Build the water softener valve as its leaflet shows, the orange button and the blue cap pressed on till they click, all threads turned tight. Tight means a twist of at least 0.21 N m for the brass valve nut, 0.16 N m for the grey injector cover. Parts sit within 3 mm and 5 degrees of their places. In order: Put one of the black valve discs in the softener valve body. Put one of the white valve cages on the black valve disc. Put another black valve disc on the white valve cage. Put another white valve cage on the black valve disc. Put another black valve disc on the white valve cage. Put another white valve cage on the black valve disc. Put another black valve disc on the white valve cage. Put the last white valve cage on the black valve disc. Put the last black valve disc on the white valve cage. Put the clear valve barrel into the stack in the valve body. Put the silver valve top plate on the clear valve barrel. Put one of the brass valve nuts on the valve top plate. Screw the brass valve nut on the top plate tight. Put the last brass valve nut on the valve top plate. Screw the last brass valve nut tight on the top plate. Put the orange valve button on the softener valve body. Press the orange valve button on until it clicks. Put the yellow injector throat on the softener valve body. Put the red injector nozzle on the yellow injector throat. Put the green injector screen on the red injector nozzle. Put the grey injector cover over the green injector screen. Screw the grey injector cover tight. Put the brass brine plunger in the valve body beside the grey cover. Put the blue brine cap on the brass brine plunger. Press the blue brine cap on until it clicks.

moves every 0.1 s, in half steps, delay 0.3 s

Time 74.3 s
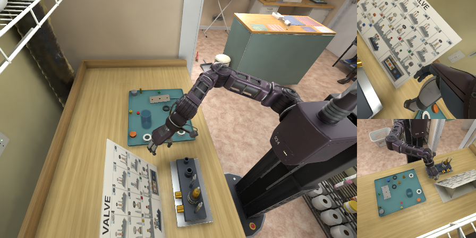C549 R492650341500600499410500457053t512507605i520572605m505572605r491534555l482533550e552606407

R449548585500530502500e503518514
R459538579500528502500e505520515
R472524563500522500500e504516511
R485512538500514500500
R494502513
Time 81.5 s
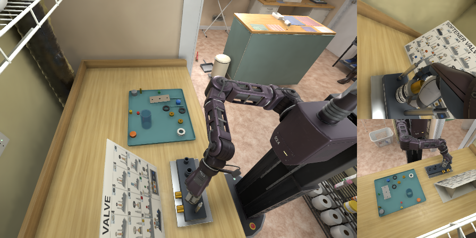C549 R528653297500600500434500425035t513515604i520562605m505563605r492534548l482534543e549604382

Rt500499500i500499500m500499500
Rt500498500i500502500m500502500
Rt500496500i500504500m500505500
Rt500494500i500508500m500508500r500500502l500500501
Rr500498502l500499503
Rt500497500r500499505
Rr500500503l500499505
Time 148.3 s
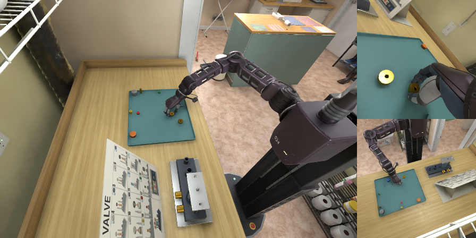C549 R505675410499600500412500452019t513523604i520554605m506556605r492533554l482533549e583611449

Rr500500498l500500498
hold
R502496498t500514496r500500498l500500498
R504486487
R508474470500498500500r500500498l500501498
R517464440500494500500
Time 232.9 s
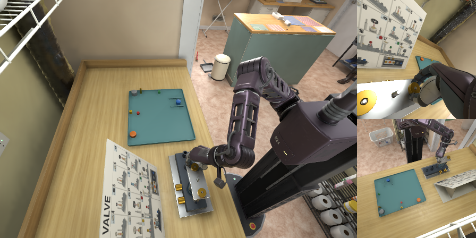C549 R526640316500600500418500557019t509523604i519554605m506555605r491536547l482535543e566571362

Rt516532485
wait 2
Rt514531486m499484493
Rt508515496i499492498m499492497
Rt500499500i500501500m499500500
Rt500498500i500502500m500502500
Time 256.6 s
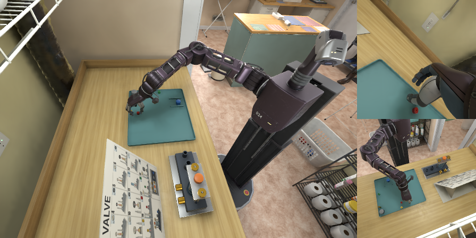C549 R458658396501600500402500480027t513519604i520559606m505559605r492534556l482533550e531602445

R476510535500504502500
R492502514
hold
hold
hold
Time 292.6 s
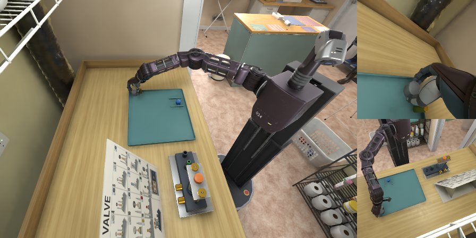C549 R447673448500600500411500546027t513519604i520558605m505559605r492534554l482533549e533613453

Rr500500498l500500498
hold
R506496497m500490497r500500498l500500498
R511488486500496500500
R522480469500490500500
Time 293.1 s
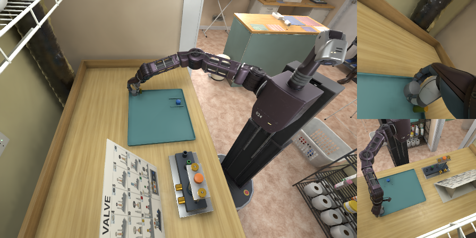C549 R447673448500600500411500546026t513519604i521558605m505558605r492534551l482533546e533613453

R539478441500480500500i498490497r500501498l500501499
R557482417500472500500
R565482406500468500500e520482531
R568482401500466500500
R568482399498466500500
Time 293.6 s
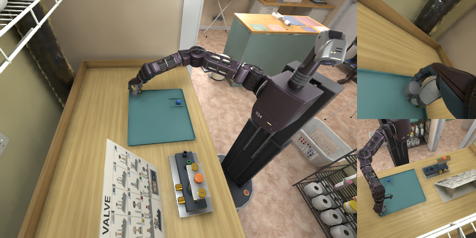C549 R452669440500600500407500537026t513519604i520558605m505558605r492534549l482534544e536611459

R566482399498466498500r499501499l500501499
R566480399500466498500
R568480399500466498500
R568478401500468498500e490482480
R568478401500470498500e486480472
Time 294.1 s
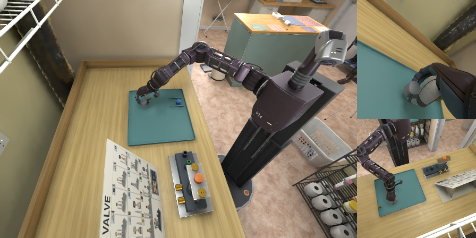C549 R468665415499600500400499508026t513519604i520557605m505558605r492535547l482535543e538608462

R566476401500472500500e486478468
R564478402500472500500e485478464
R564476402500472500500
R566476401500472498500
R566474401500474498500
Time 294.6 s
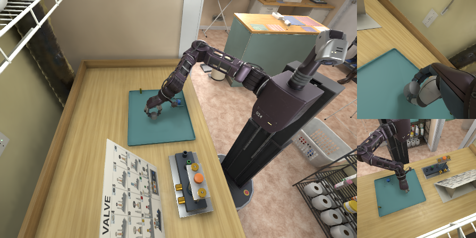C549 R485659389499600500402499481026t513519604i520557605m505558605r491535547l482535543e534603454

R567474403500476500500e485472436
R567476403498476500500
R567476403498476500500
R567478403500476498500
R566480401500478500500e496478417
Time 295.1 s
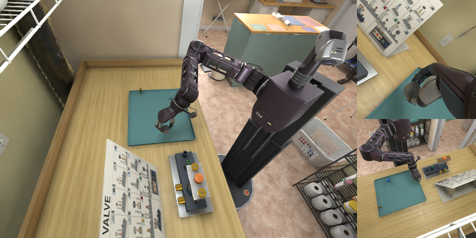C549 R501653364500600501409500458026t513519604i520557605m505558605r491535547l482535543e530597438

R566486401500478500500e501480414
R563490406500480500500e504486418
R552496424498482500500e505494434
R537500448498488500500
R521504473
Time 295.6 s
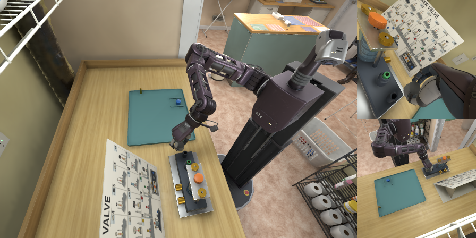C549 R518649338500600501419500441026t513519604i520557605m505558605r491535547l482535543e529592416

hold
hold
hold
hold
R502500500
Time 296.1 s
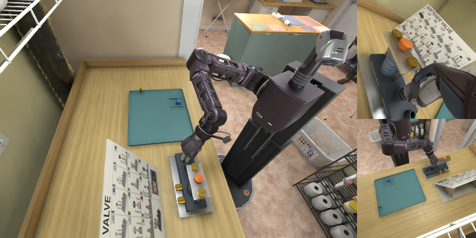C549 R524649329500600500424500435026t513519604i520557605m505558605r491535547l482535543e529592410

R502502500
R500504500
R502506500
R502508500
R504510499
R504508497
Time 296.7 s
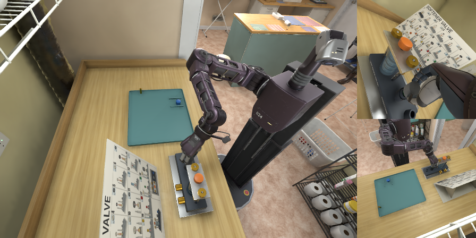C549 R524650329500600500424500435026t513519604i520557605m505558605r491535547l482535543e529593410

R504508499
R502508500
R502510500
R504508499
R504508499
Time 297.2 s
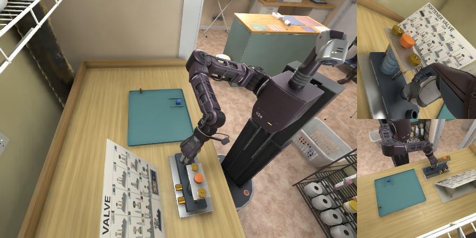C549 R524652329500600500424500435026t513519604i520557605m505558605r491535547l482535543e529594410

R504510499
hold
hold
hold
R502500500500538500500e510484469
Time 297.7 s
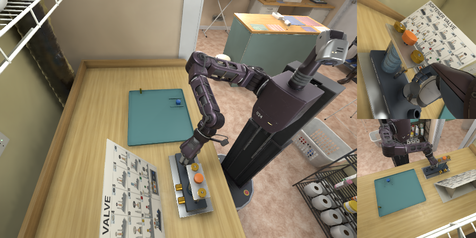C549 R524655329500600500424500435026t513519604i520557605m505558605r491535547l482535543e529595409

R502500500500576500500e531452431
R502502498502596500500t501517496i498492498m500492497r500501500e553426406
R502500500500592500500t501513498i499494499m500494498e561432406
R502498500500560502500t501504499i500498499m500498499
R502500500500524500500t501499500i500501500m500501500r500499500
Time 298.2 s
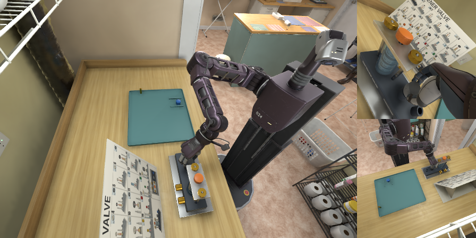C549 R524655329500600500407500464026t513519604i520557605m505558605r491535547l482535543e534587398

Rt501497500i500503500m500503500r500499500
Rt501496500i500505500m500505500
Rt501489500i500513500m500512500r500500501l501498502
Ri500511500m500510500r500499505l501498503
Rt500494500i500507500m500506500l500499504
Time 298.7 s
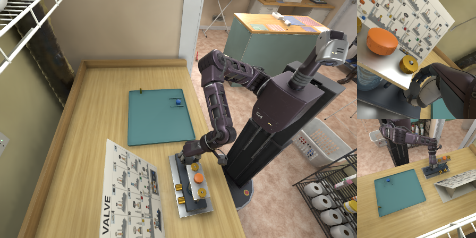C549 R524655329500600500400500500032t512516605i520560605m505560605r491535547l482535543e539583391

Rt500499500l500499503
Rt500501500
Rr500500502l500500501
Rl501500501
R502498500l501500501
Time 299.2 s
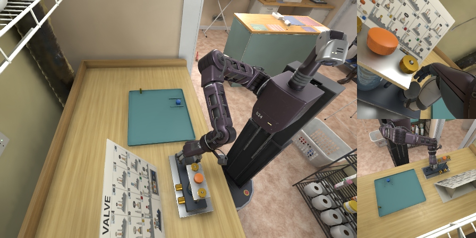C549 R524655329500600500400500499050t513507605i520571605m505571605r492534553l482533548e539583391

R502496502492500500500r500500502l500500501
R500496502483500497500l500500502e496488521
R499498504477500496500
R499498504476500494500r500500501
R499498504478500494500
R500498502485500497500
R502500502
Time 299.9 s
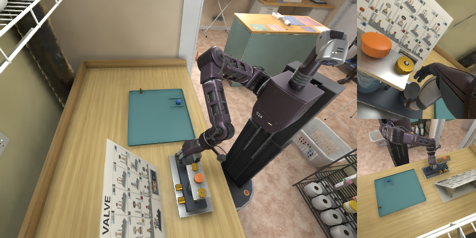C549 R523654329502599488400502499050t513508605i520571605m505571605r492534555l482533550e537582397

R504500499498500500500
hold
hold
hold
hold
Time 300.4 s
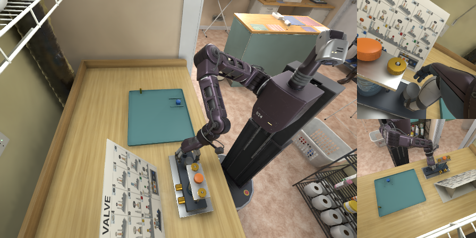C549 R523654329504598479400504499050t513508605i520571605m505571605r492534556l482533550e535582400

R490498500
R479498498
R480500490
R486500480t500503500
R483500477t501507500
R476500482t502510500e502502491
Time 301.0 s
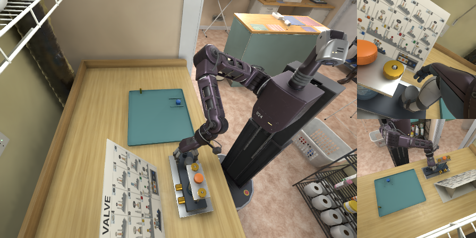C549 R520654329505598479400505499056t512502604i520571605m505571605r492534556l482533550e535584400

R471500496t501512500
R471500508t499513500
R476500521t496513500
R485500529t493510500
R498500533t491505500
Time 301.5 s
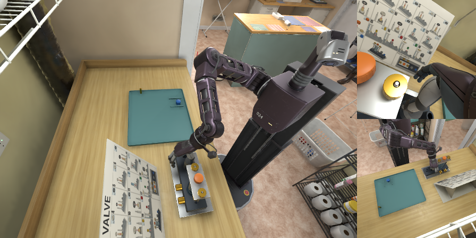C549 R515654325505598479400504499052t519505604i520571605m505571605r492534556l482533550e535585399

R512500528t491499500
R520500520t493495500
R527500511t496493500
R531500500t498491500
R529498490t501491500
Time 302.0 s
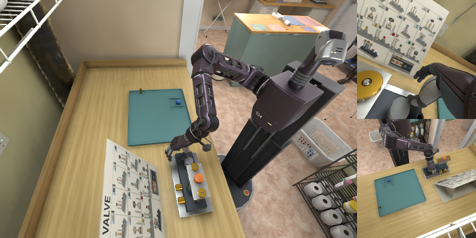C549 R514655332504598479400504499040t510518604i520571605m505571605r492534556l482533550e534584404

R525498481t504491501e508494480
R519498474t507491501e509496474
R508498468t510493501e507500474
R496500468t512497501
R485500474t511502501
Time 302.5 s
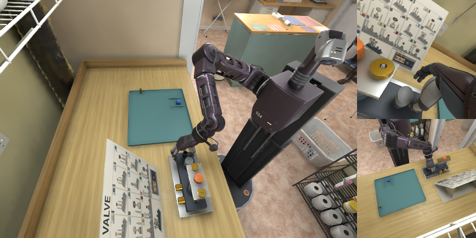C549 R519655331504598479400504499051t504506604i520571605m505571605r492534556l482533550e535583401

R477500484t508505501
R473500497t504507500
R475500507t500508500
R481500518t498509500
R489500525t496508500
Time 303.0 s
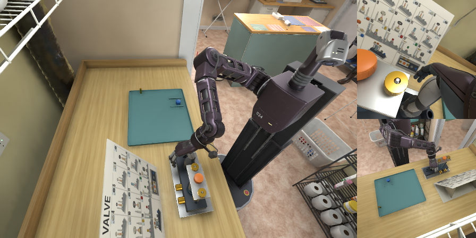C549 R516655325505598479400504499056t519502604i520571605m505571605r492534556l482533550e535585398

R498500531t492507500
R509500533t489504500
R520500529t487499500
R528502519t488493501
R533502504t488488501e506490497
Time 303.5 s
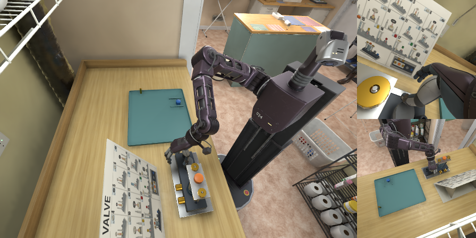C549 R513655330504598478400504500041t522517604i520571605m505571605r492534556l482533550e533585403

R535500489t491485501
R530500478t496485500
R521502471t501486500
R508500470t505490500
R499500472t508496501
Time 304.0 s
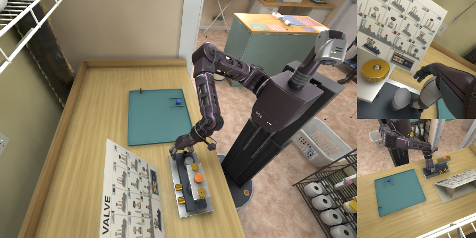C549 R518655332504598479400504499048t502510604i520571605m505571605r492534556l482533550e534583403

R486500478t509501501
R477500486t509504501
R473500495t508508501
R473500505t504511501
R477500519t500512500
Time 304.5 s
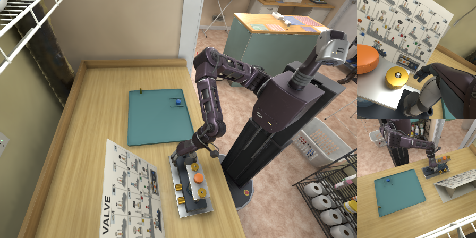C549 R517655326505598479400504499061t512497604i520571605m505571605r492534556l482533550e535585398

R485500527t496513500
R496500533t492511500e497490525
R507500533t489507500
R520500529t487501500
R528500519t488495500
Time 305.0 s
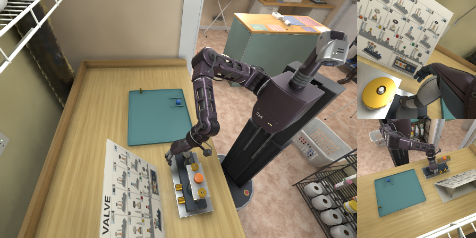C549 R512655329504598478400504500045t524513604i520571605m505571605r492534556l482533550e534585402

R533502504t490490500
R535500491t493487501
R529500480t498486501
R521500471t502486501
R508502468t506489501
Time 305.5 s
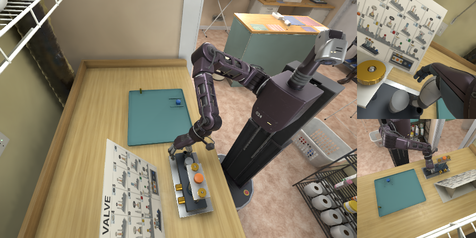C549 R517655333504598479400504499041t506517603i520571605m505571605r492534556l482533550e534583404

R498502470t509494501
R485500476t511500501
R477500486t512504501
R473500497t509507501
R473500507t504509501
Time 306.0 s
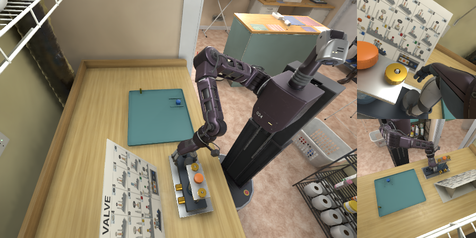C549 R519655326505598479400504499060t508498604i520571605m505571605r492534556l482533550e535585398

R477500517t500511500e497496517
R485500525t497512500
R498500531t495511500
R509500533t491507500
R520500529t489501501
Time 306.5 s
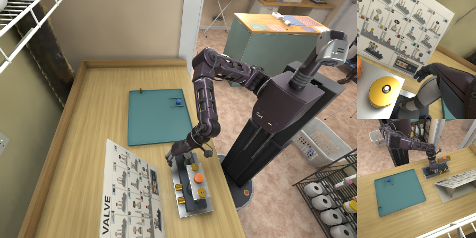C549 R513655327504598478400504499052t525506604i520571605m505571605r492534556l482533550e534585400

R528500519t487495501
R534502506t486490501
R535504493t485484501
R533506483t485478501
R533506479t486471501
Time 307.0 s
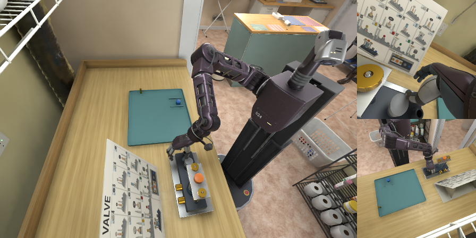C549 R515655333504597478400504500032t519526602i520571605m505571605r492534556l482533550e534584404

R536508485t489464501
R541508492t493458501
R538512497t495454501
R530516496t497450499
Rt500455496
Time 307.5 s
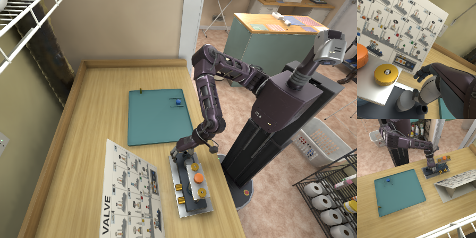C549 R519654329503597478400503500026t507532599i520571605m505571605r492534556l482533550e535583401

Rt507497501
Rt507516504
Rt505521505
Rt503515501
R504498499
